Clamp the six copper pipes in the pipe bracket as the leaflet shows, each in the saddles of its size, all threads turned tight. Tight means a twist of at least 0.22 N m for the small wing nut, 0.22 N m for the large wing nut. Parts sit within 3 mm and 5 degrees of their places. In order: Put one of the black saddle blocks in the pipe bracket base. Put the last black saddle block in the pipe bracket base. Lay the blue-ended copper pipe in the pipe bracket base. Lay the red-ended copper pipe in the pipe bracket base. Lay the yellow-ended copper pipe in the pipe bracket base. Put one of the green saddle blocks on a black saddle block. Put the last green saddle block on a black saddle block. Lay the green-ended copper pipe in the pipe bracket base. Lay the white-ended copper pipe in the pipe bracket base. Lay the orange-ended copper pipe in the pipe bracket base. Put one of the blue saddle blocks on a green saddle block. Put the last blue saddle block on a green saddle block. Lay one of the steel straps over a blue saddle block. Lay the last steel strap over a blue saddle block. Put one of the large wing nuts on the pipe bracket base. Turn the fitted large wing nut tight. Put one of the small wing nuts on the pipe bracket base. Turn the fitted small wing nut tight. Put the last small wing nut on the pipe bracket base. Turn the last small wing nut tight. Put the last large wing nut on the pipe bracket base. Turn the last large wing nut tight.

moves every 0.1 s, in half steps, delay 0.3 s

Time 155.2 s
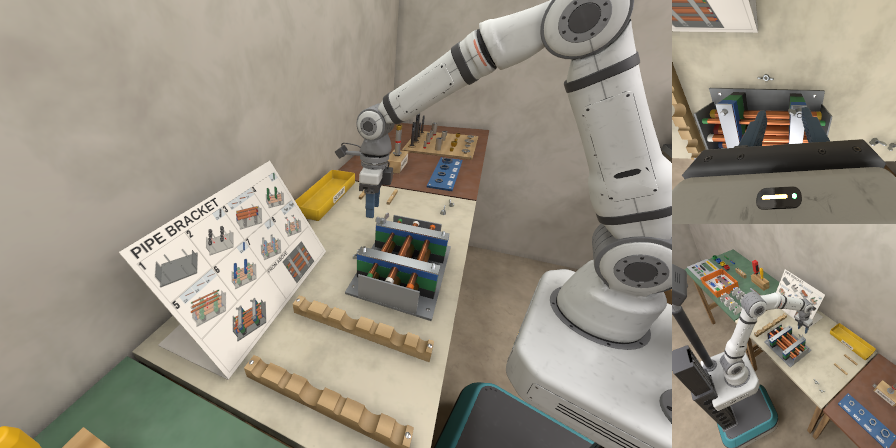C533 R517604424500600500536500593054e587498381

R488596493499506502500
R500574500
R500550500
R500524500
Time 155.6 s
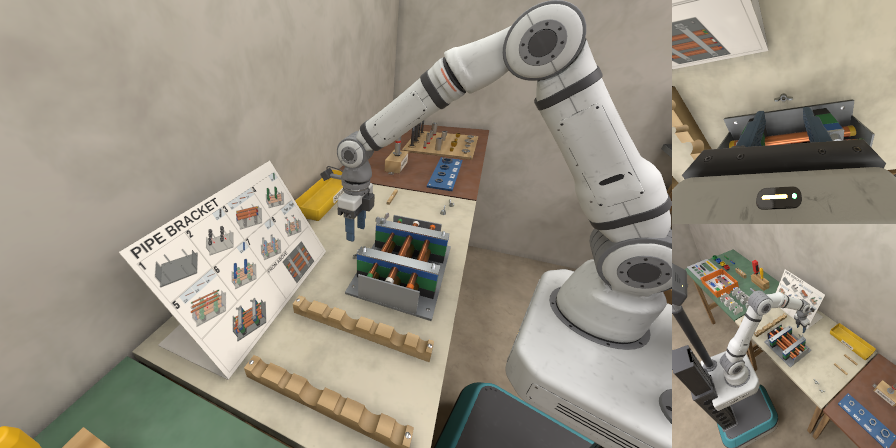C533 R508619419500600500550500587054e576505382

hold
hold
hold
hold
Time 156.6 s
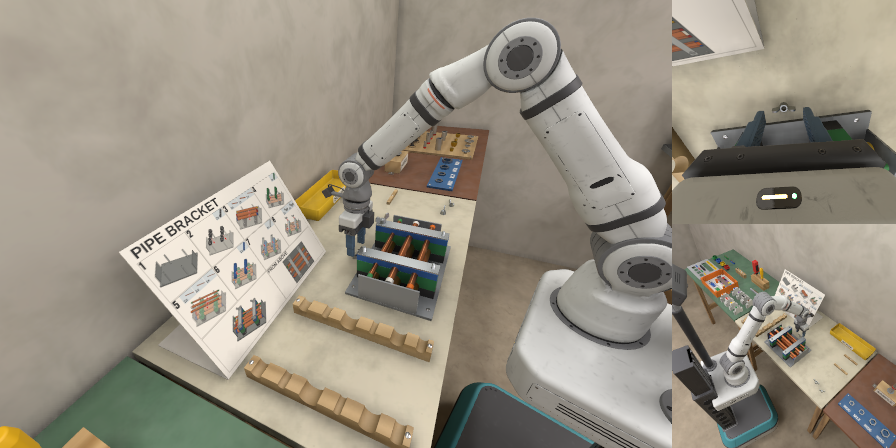C533 R508630419500600500549500587054e570510385

hold
hold
R500500500
R500500500500500500460
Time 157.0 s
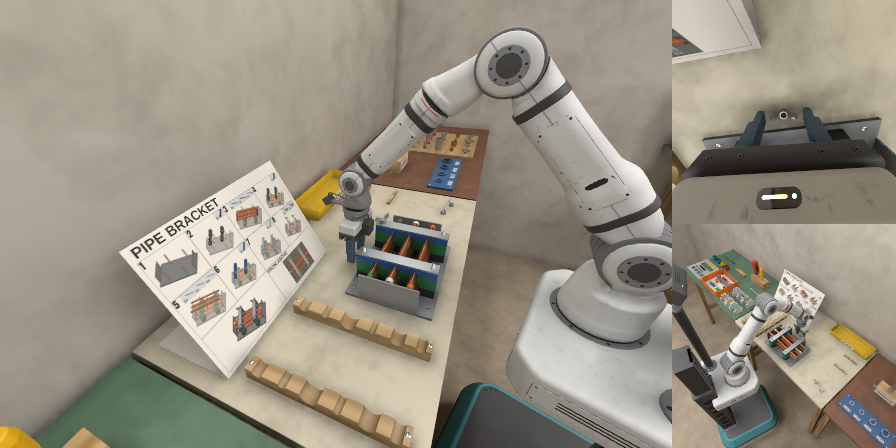C533 R508636419500600500548500587054e568512387

R500500500500500500460
R500500500500500500460
R500500500500500500460
R500500500500500500462
hold
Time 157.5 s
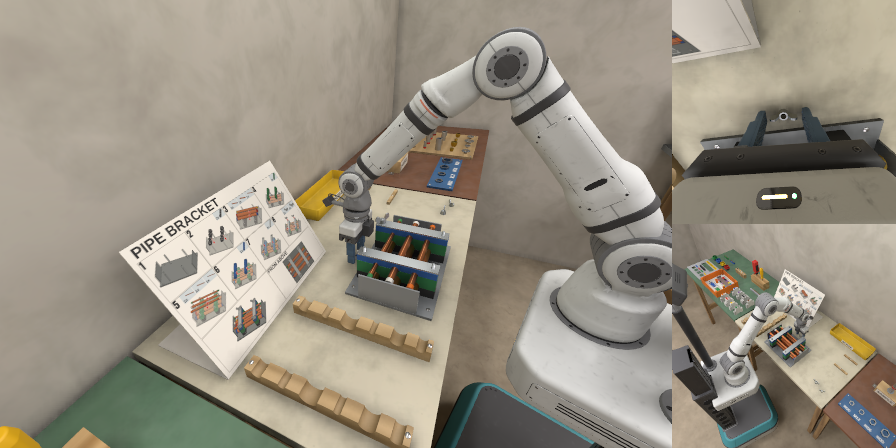C533 R508636419500600500548500587050e567513387

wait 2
R500480500
R501456498
R503424499
R507406494500498500500
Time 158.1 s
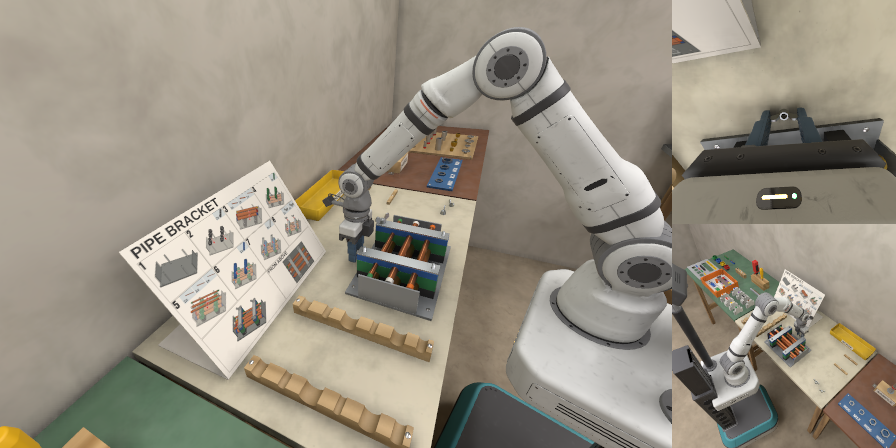C533 R508636419500600500548500587037e567513387

R521398480500494500500
R539406462500490500500
R560430443500486500500
R575456429499482497500
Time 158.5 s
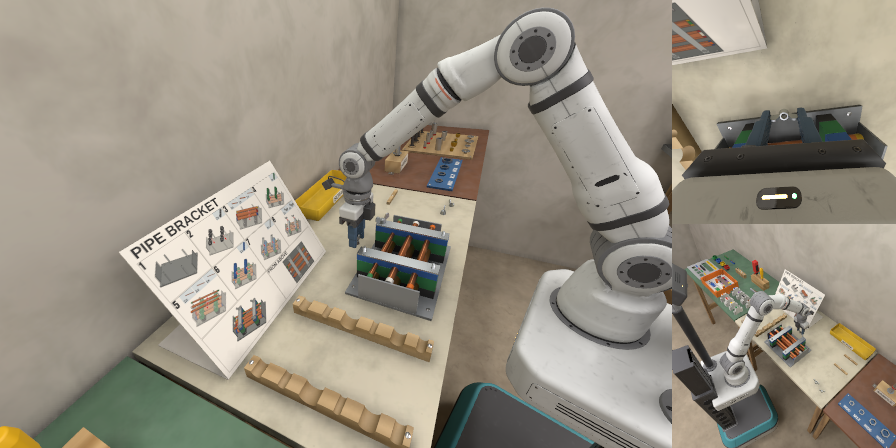C533 R508623418500600500548500588037e573507384

R581480423499480497500
R585492420499482497500
R587500419500482500500
R585500420500482500500
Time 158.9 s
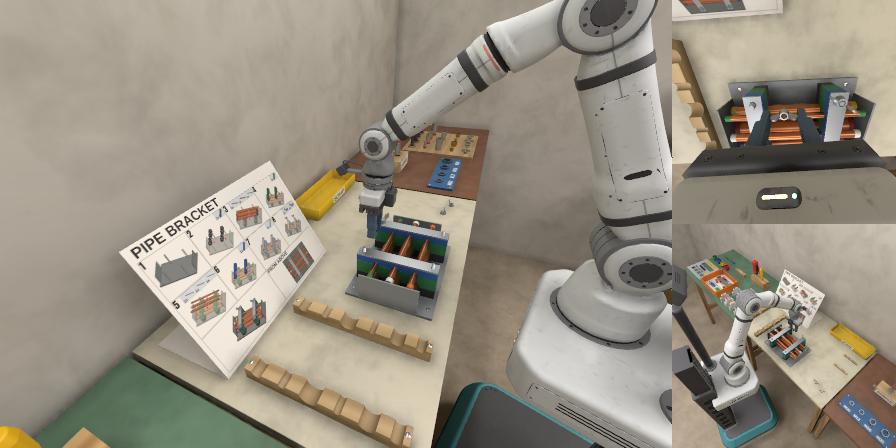C533 R521608406500600500538500592037e588496374

R581500423498482499500
R574500431499484497500
R556500447498486499500
R539500462500490500500
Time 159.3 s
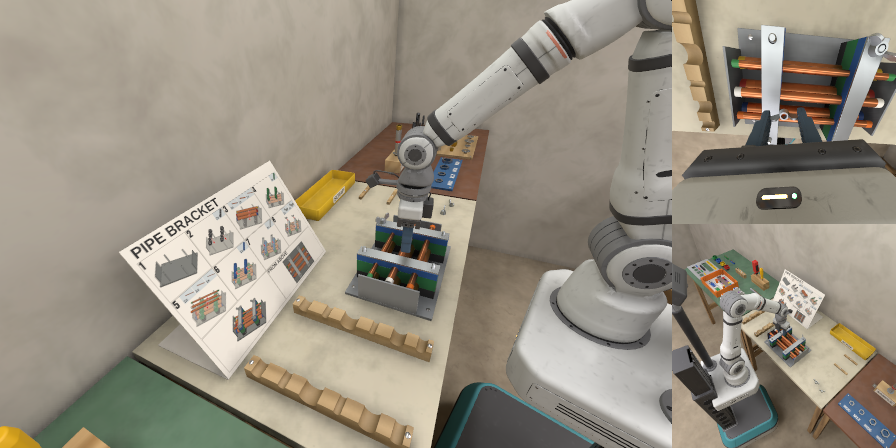C533 R536608392500600501528500596037e603490365

R522500479
R511500489
R503500497498500499500
hold
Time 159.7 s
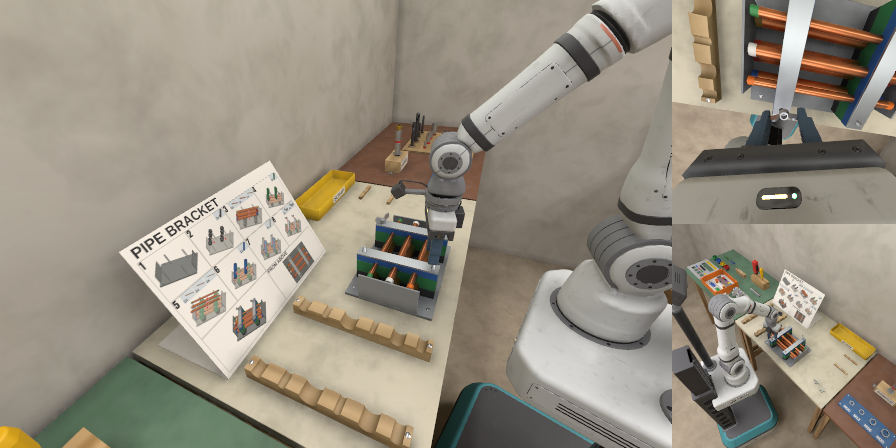C533 R548608380500600500518500598037e614487359

hold
hold
R500508500
R499518502502498501500
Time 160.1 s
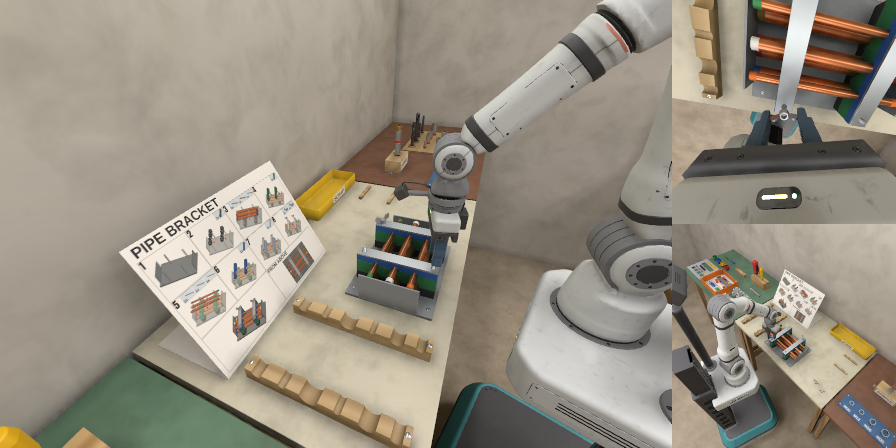C533 R549608380500600500518500598037e615487358

R497520501
R498516499
R500512500
R500510500
hold
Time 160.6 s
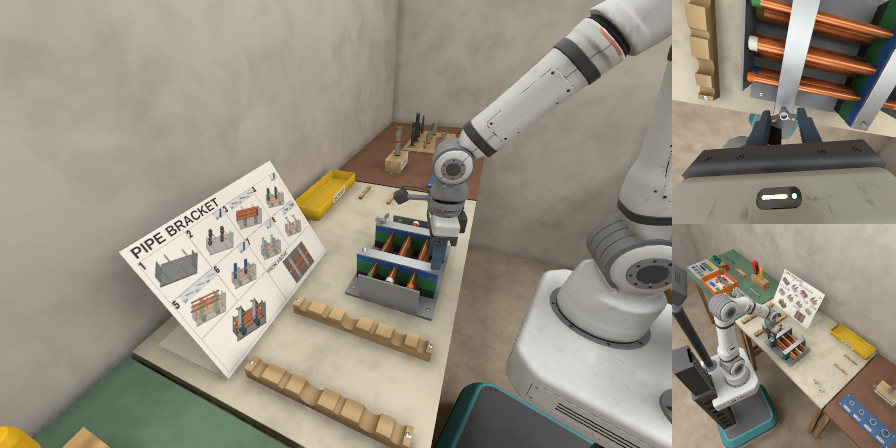C533 R549610380500600500517500599037e613487359

R500502500
hold
hold
R500500500500500500510
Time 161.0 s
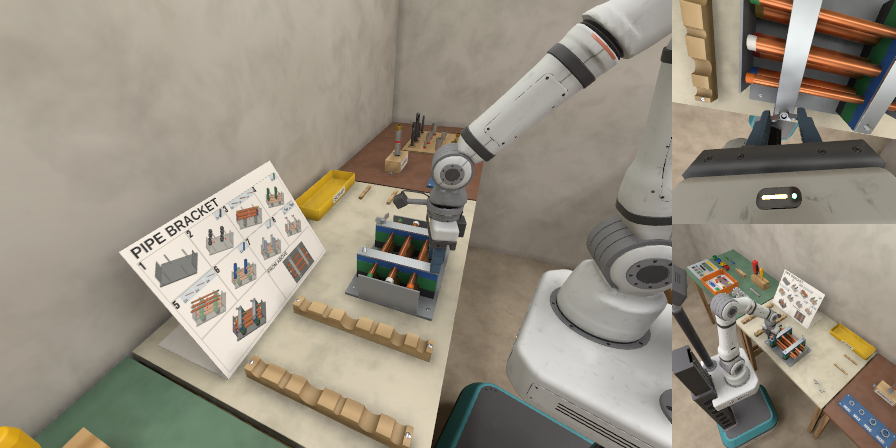C533 R549612380500600500517500599037e612487359

R500500500500500500509
hold
hold
hold
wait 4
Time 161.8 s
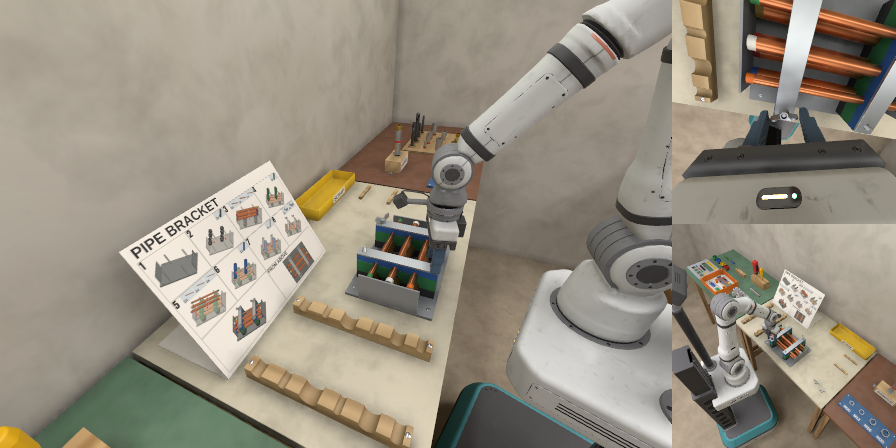C533 R549612380500600500517500599046e612487359

hold
R514498497
R527494498
R528492511
R513494527
R486498524498496499500
R463500511500492500500
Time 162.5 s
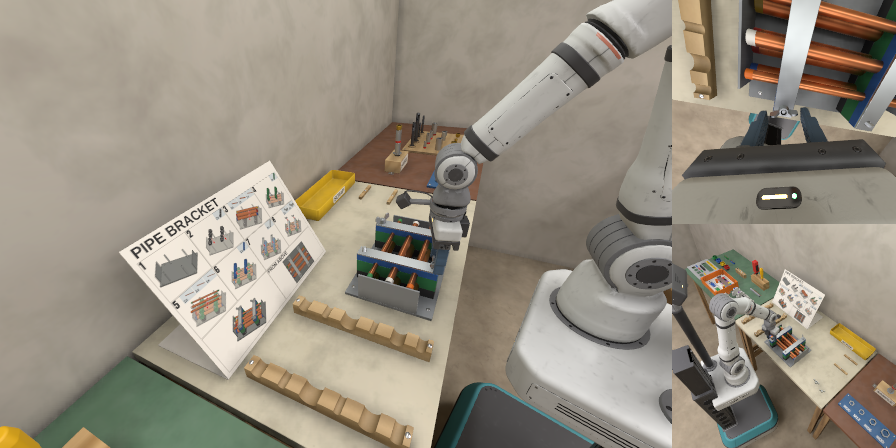C533 R551612379500600500517500599046e614487359

R455500510500490500500
R458500517502490501500
R473500528500490500500
R490500530500488500500
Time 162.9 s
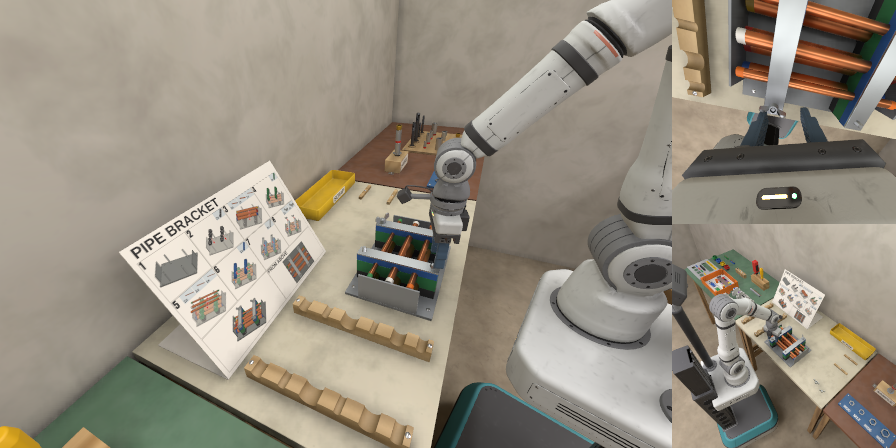C533 R551611383500600500514500599046e613487360

R505500530500488500500
R520500525502490501500
R533500515502490501500
R540500503502488501500
